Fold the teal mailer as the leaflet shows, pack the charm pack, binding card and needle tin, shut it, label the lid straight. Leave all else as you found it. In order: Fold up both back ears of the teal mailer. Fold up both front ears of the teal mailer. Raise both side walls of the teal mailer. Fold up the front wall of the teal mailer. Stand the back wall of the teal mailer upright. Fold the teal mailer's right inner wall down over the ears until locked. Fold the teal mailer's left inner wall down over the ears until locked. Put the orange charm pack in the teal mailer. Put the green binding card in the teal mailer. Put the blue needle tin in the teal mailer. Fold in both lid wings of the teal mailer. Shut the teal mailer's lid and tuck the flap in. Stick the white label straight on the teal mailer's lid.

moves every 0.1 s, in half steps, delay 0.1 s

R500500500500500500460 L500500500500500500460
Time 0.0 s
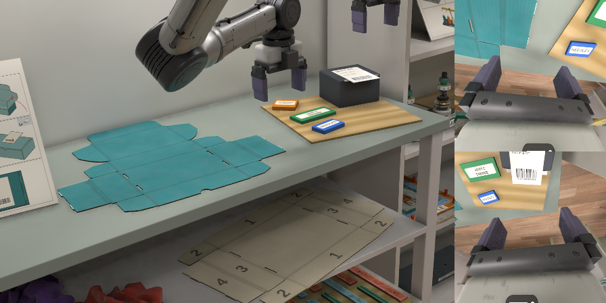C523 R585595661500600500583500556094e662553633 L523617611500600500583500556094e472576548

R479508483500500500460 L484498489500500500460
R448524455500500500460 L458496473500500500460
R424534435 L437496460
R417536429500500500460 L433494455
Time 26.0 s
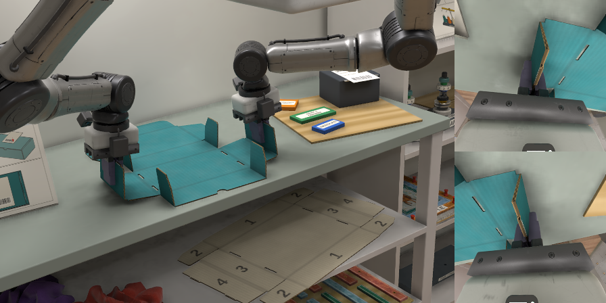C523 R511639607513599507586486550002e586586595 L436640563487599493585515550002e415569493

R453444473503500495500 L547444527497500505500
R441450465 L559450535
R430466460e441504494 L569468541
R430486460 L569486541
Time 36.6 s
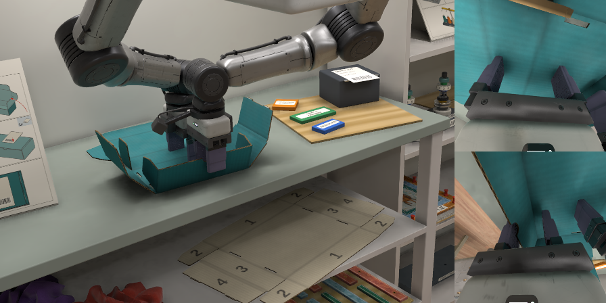C523 R484641572499600502452498588033e561581599 L470648604500600500551500414086e439568536

R501504503
R501504503500500500492
hold
R501504503502500501492
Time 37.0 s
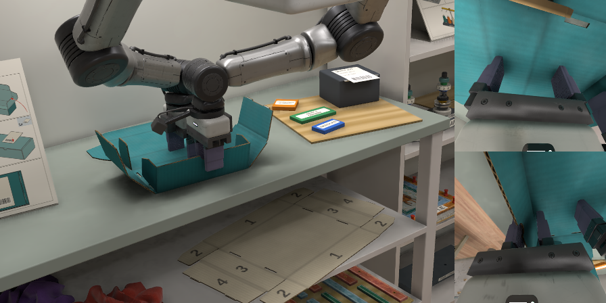C523 R484641572499600502452498588020e560581599 L470648604500600500551500414086e439568536

hold
R501504503500498500495
hold
R501504503500500500497
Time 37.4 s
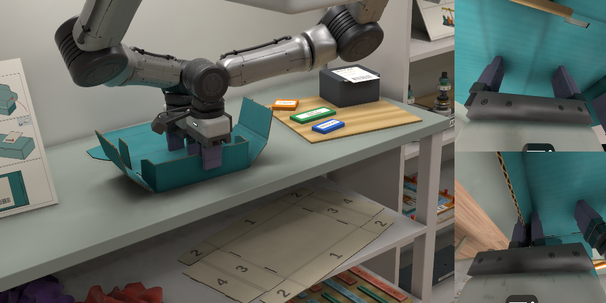C523 R484641573499600502452498588006e560581599 L470648604500600500551500414086e439568536

hold
hold
R504506498
R504510498498498499497
R504514498
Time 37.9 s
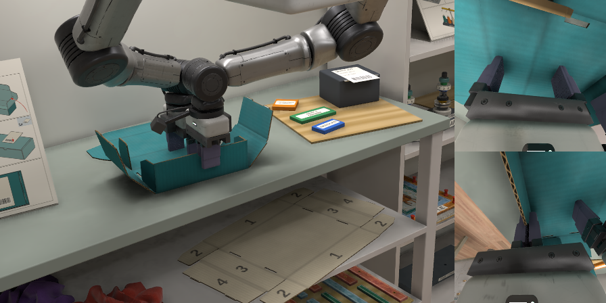C523 R484641573499600502452497588003e560581599 L470648604500600500551500414086e439568536

hold
hold
L499504497
L492492497
L457482495502502501500
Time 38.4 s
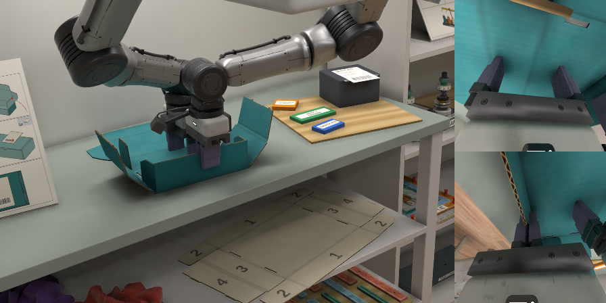C523 R484641573499600502452497588002e560581599 L469648604499600500551501414086e438568536

L417478495
L396484483500502500500e441474473
L401490468498502499500e441476463
L405496455498504499500e442482454
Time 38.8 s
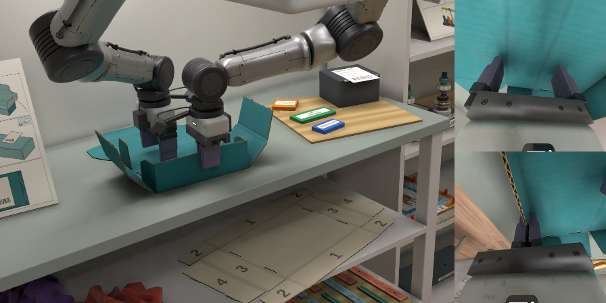C523 R484641573499600502452497588002e560581599 L450644600499600500549500413086e427564530

L414498452e447486450
L451498455
L496498463
L516486472
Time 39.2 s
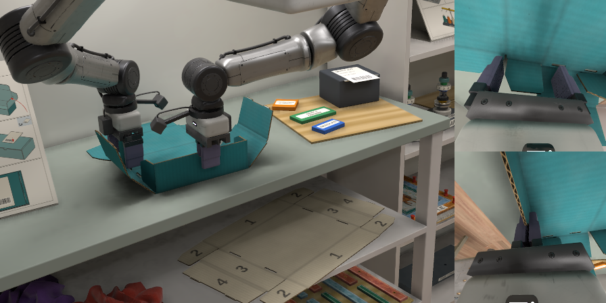C523 R484641573499600502452498588002e560581599 L439643592500600500548501412087e418562521

R504514498500500500500 L517472475
L517468471
L519472467
L524476461
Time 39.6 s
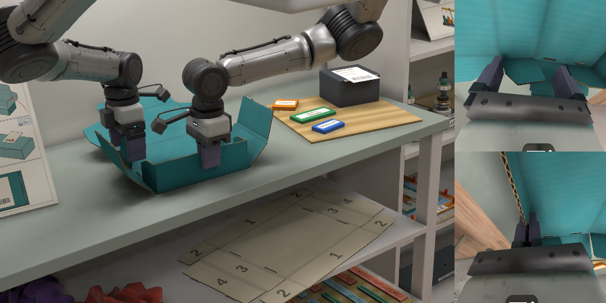C523 R484641573499600502451498587002e560581599 L441636587499600501548501413087e414559516

L527482456
L530490452
L528496451
L529504450
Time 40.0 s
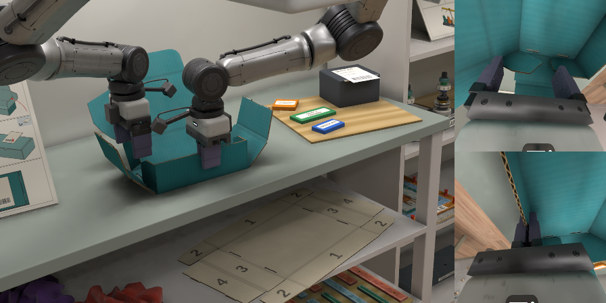C523 R484641573499600502451498587002e560581599 L446632579499600501548502413086e411559510

L528512451497500498492
L522514467
L516514484
L515516488
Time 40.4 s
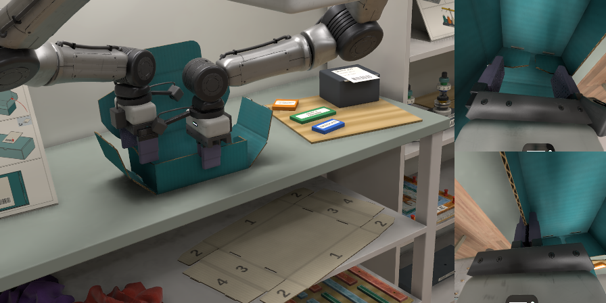C523 R484641573499600502451498587002e560581599 L449633573499600501548501412078e410560507

L513516494498500499496
hold
L511516495
hold
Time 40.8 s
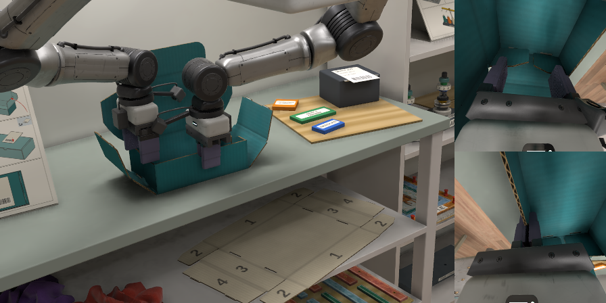C523 R484641573499600502451498587002e560581599 L450633573499600500548500412074e410560507

hold
hold
R503514499502502501512
hold
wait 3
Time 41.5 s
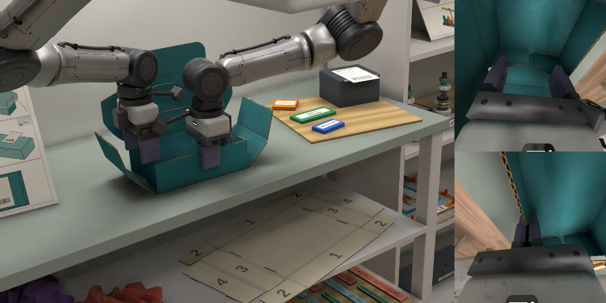C523 R484641573499600502451498587004e560581599 L450633573499600500548500412074e410560507

R504508498500502500500
R504492498499504502540
R504458498496506502540
R506432499492512502534
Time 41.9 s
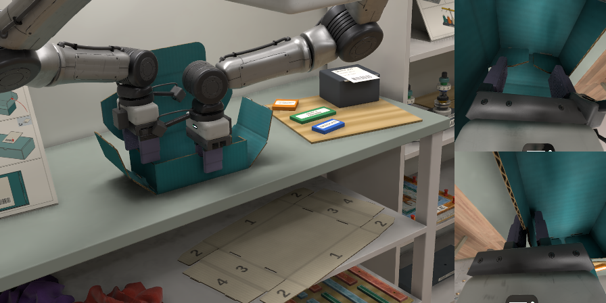C523 R484641573498600501453498588028e561581600 L450633573500600500548500412074e410560507

R506434502486522503500
R509448504483528503500
R513456509481530504500
R514460514479532505500
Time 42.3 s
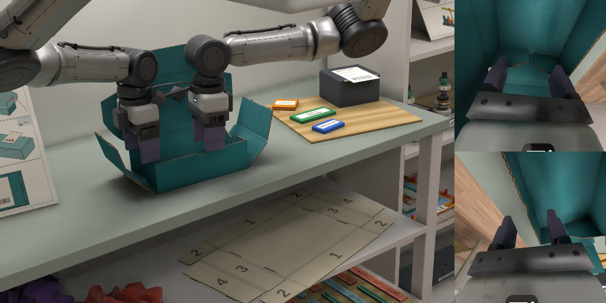C523 R485627574495600492468506595057e566580602 L450633573500600500548500412074e410560507

R518462519479532505500
R519464522481532504500
R520468523481532504500
R522470524481532507500
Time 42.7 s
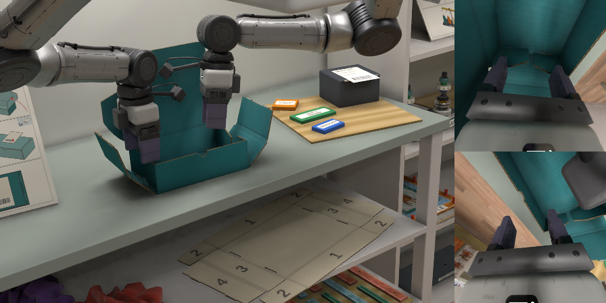C523 R488619579488597479491520598057e575580604 L450633573500600500548500412074e410560507

R524472528481530507500
R526476529481530504500
R528480531481532504500
R530484530479532505500
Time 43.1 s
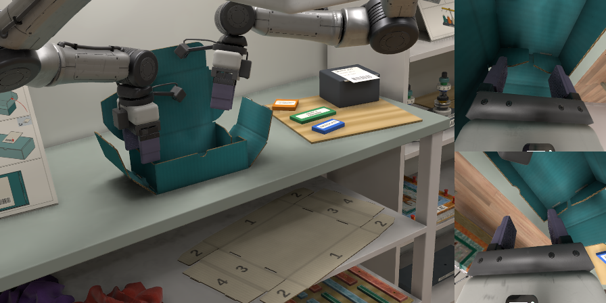C523 R492613585478593470512533594057e586579604 L450633573500600500548500412074e410560507

R531490533481530507500
R533496534482530505500
R534502532482532505500
R535504531479532505500
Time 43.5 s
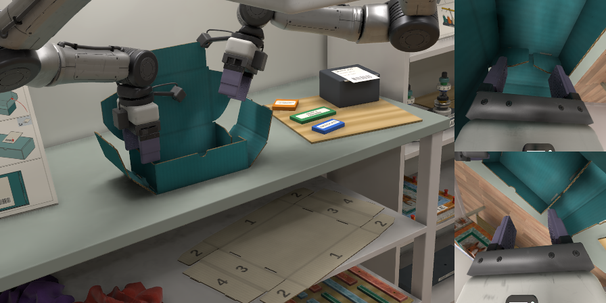C523 R499611592466587464531547583057e597579602 L450633573500600500548500412074e410560507

R535506531479530505500
R534508532479530505500
R534510532482532505500 L508516496500500500500
R534508532482532505500
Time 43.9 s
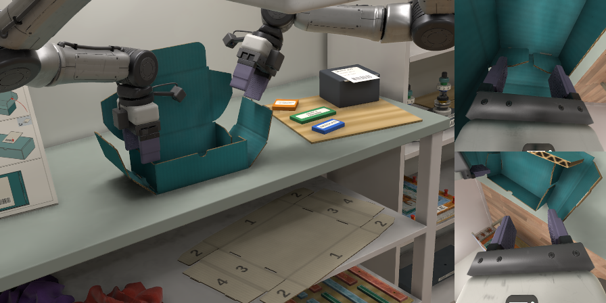C523 R505612600454579460546560566057e608578599 L450633573500600500548500412074e410560507

R535508533479532505500
R535508533479532505500
R534508532482530505500
R530506530485526504500
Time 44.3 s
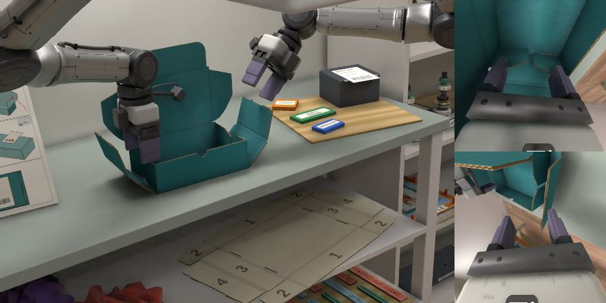C523 R512613607441572462557570544057e617576595 L450633573499600500548500412074e410560507

R518504517491516503500
R508502503
hold
hold
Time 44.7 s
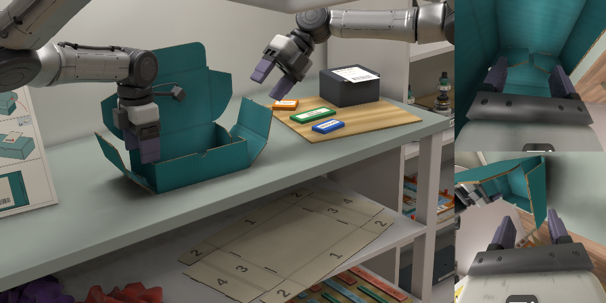C523 R515614610436568464559573534057e619576594 L450633573499600500548500412074e410560507

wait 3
R502500497
hold
hold
R512538503
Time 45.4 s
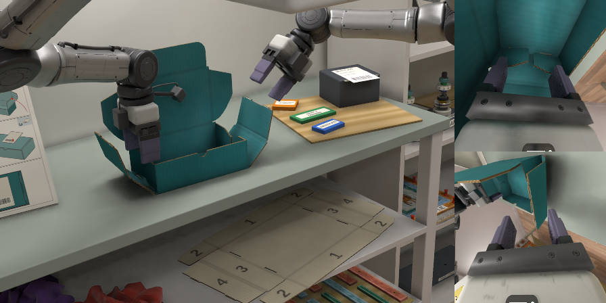C523 R515614610436568464559573534057e619576594 L450633573499600500548500412074e410560507

R520574506498500499500
R513586502
R496578495
R466554479
